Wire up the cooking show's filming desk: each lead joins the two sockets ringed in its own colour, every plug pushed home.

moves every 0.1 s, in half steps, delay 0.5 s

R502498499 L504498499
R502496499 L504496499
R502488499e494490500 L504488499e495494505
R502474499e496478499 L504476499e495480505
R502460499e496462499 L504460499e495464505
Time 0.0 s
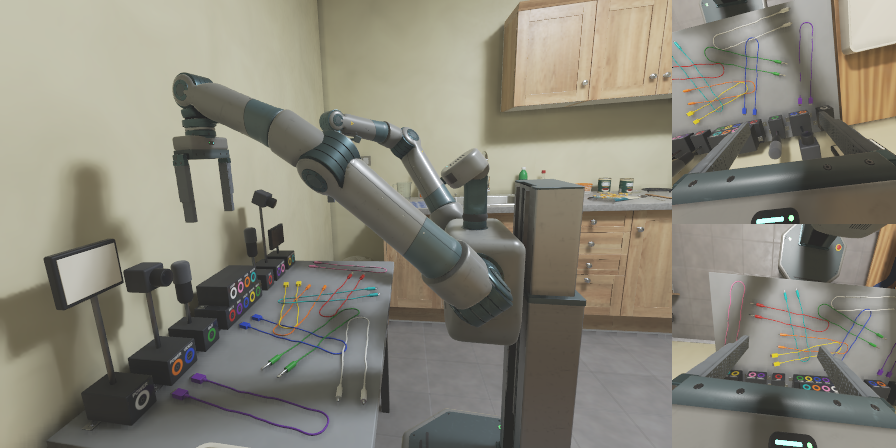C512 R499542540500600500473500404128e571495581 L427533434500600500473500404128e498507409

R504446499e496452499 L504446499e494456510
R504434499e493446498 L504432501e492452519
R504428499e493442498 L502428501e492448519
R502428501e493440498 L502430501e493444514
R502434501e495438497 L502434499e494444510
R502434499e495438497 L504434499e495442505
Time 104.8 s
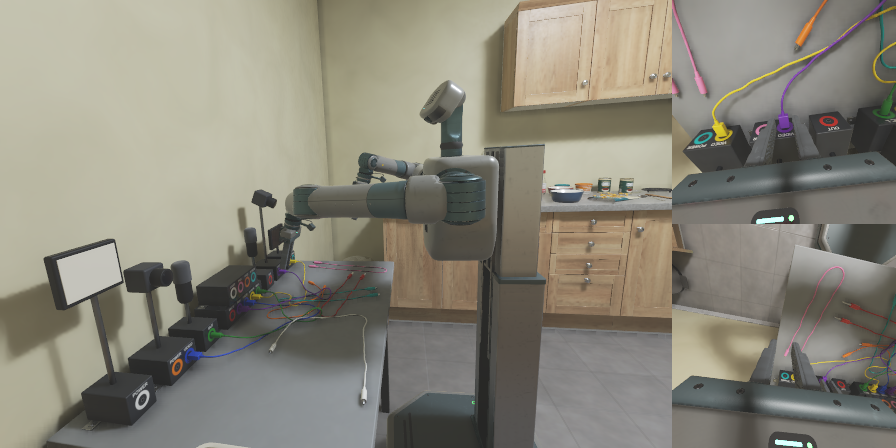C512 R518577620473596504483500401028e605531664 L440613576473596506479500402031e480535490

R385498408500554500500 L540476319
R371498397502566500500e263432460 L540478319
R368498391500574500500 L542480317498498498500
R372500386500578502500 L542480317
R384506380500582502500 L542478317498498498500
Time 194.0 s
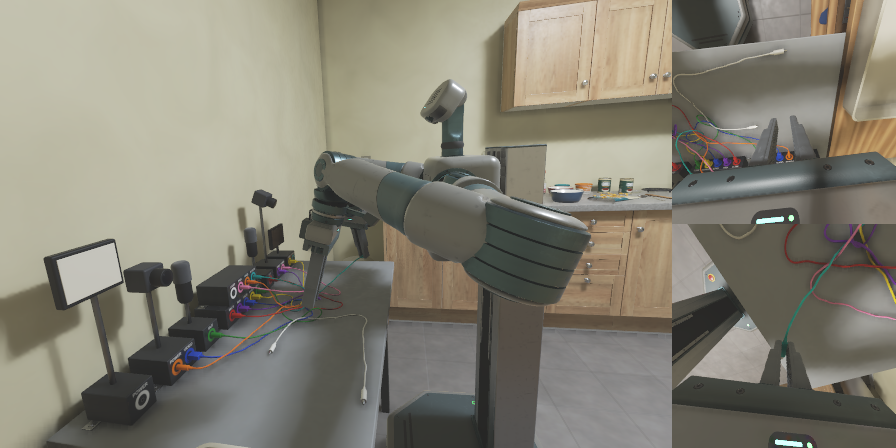C512 R519593539517596521423500563010e502511608 L483576403473596504483500401023e550531334

R407512637502402502500e596526603
R405512639502402502500e607522602
R405512639502404502500e611526596
R405512641502404502500e613524586
R405512641502404502500
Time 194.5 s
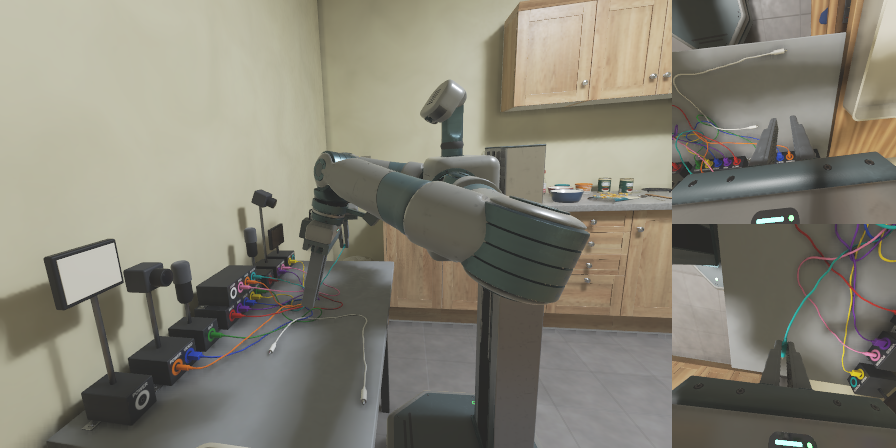C512 R501593565502596527400501505010e516515629 L482576403473596504483500401023e550531334

R403514643502406502500
R401518643502408502500
R401534637502410504500
R402556627502414504500
R410592601502426504500e520544513
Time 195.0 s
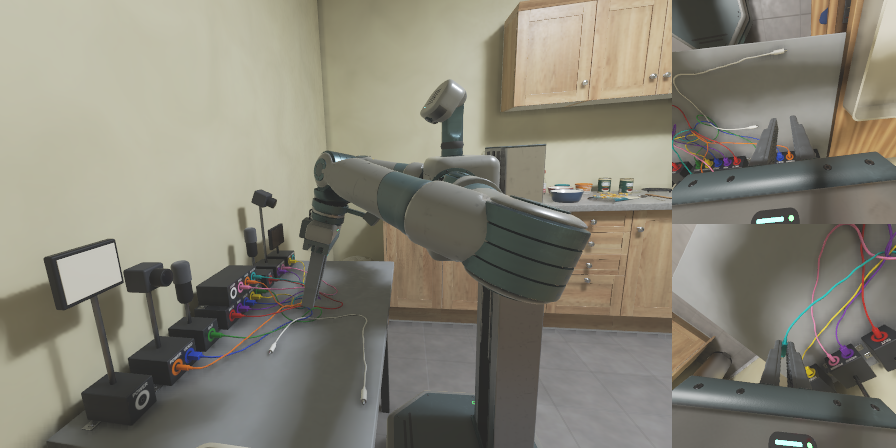C512 R482595590486596522417501444010e537519647 L483576403473596504483500401023e550531334

R421622571502440504500e488550498
R432624544502460502500
R443604526
R462566513
R480536505
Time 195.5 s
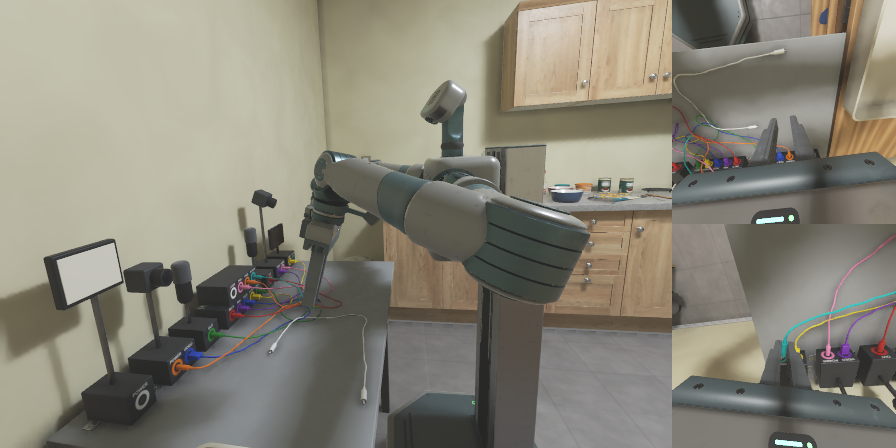C512 R463603615475596510462500407010e550526655 L483576403473596504483500401023e550531334

hold
R500504502500500502500
hold
hold
hold
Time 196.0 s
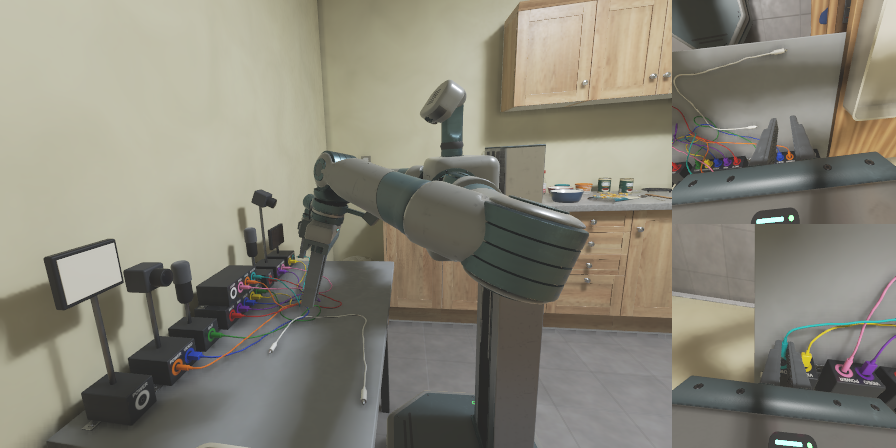C512 R453621621474596506479500402010e545533653 L482576403473596504483500401023e550531334

R502498500
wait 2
R494498500
R488498502
R480498501
R476498505
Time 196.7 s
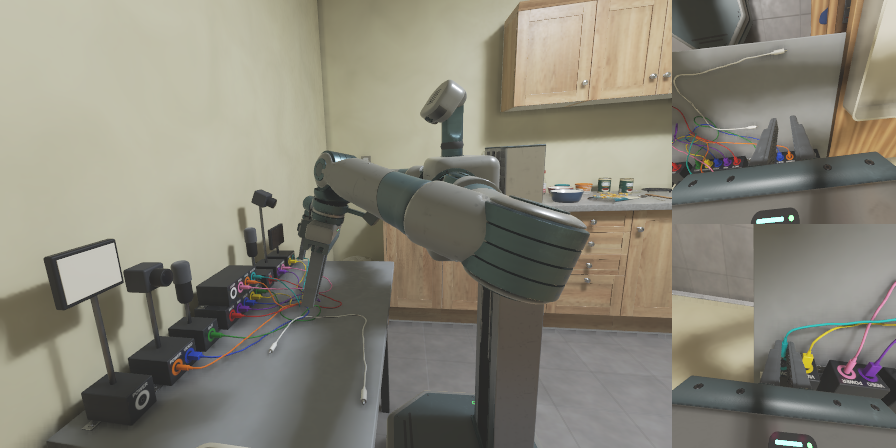C512 R453621621473596506479500402010e545534653 L483576403473596504483500401023e550531334

R464498509
R456498510
R462498511
hold
R484496505
R494496504
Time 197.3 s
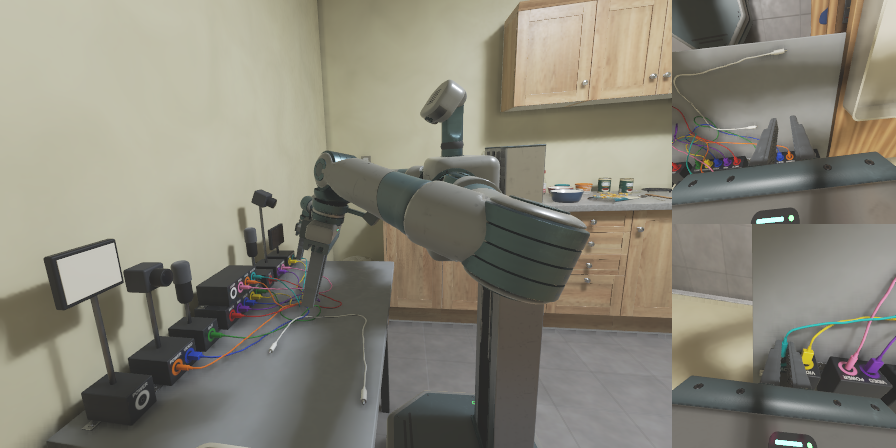C512 R449621621473596506479500402010e542534651 L483576403473596504483500401023e550531334

R500496502
R506496502
hold
R504496500
hold
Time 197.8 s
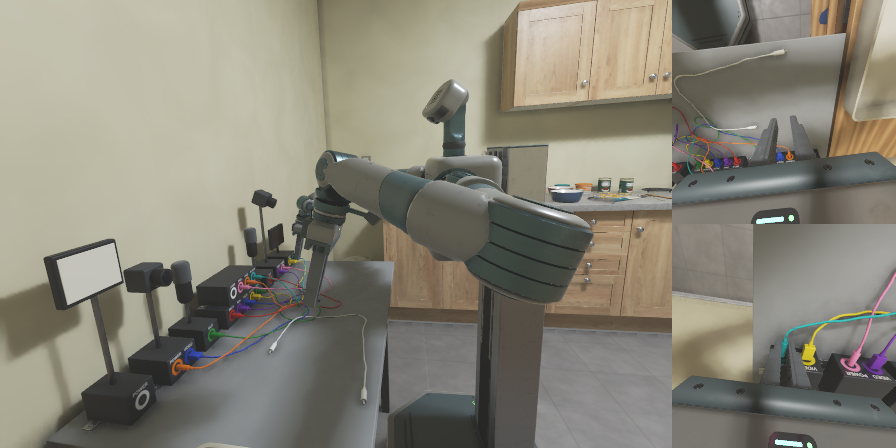C512 R447621621476597505479500402010e539534649 L483576403473596504483500401023e550531334

hold
R502496500500500502513 L487508530500486500505
R504492500 L470520559500470500500
R512464498 L451530590500446500500e352450551
R520434497 L440538606500426500500e321444574
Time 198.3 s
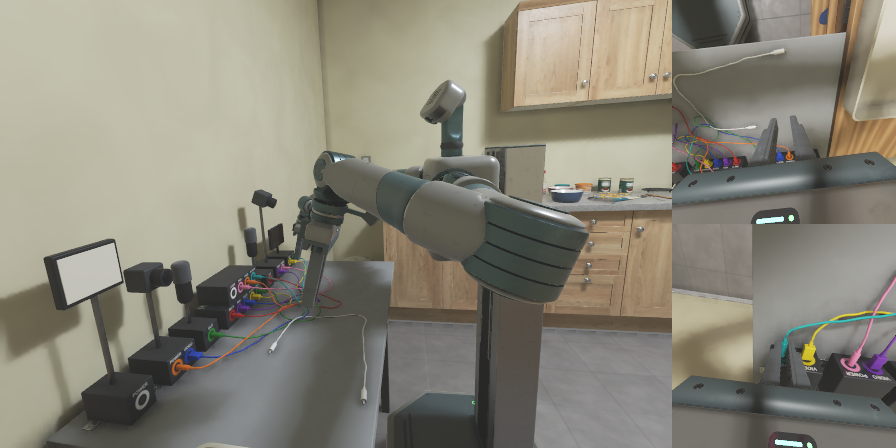C512 R447622621473596506479500402010e541534651 L482576403473596504484500401023e550531334

R542394493 L436538614500410502500e302444601
R568366492500498500500 L438540618500400502500e298450627
R600362493 L438540618500394502500e305462647
R630374494500496498500 L438540620500392502500e320476658
R654398497 L436544618500392504500e342490661
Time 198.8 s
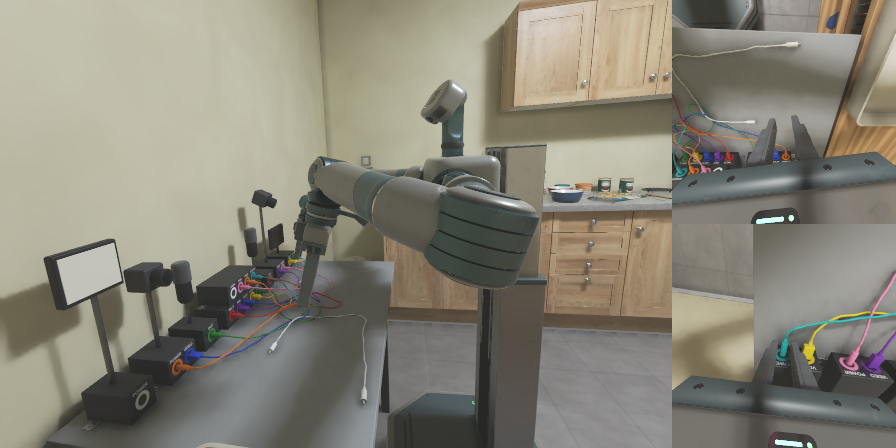C512 R448618621472596506479500402023e543532651 L476580414473596498506500400028e532525340

R670418498500496498500 L436548618500392504500e362504663
R680432498500496498500 L438568606500394504500e387522650
R686440498500496498500 L443588590502400502500
R686442496498496498500 L456600559502420502500
R682444496 L471598525502446502500
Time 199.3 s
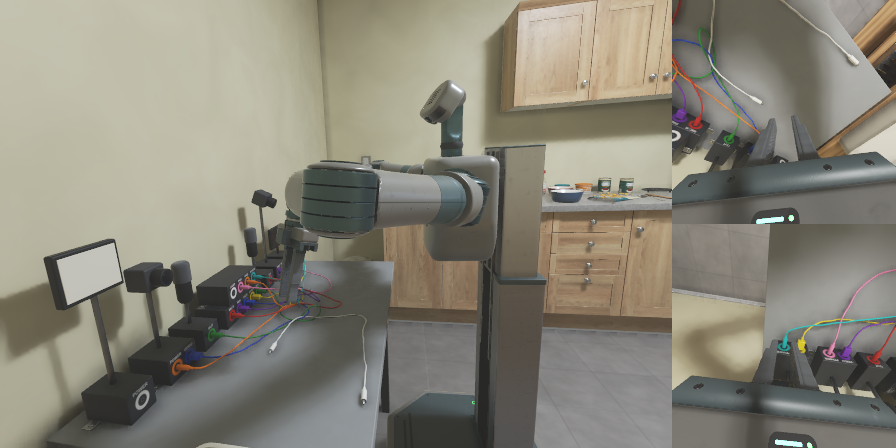C512 R467594620472596506480500402023e560524658 L463588437481596481568499427028e495518367

R660452496500496496500 L486572504
R632460495 L494542494
R590474495 L498516496502496502500
R550486498
hold
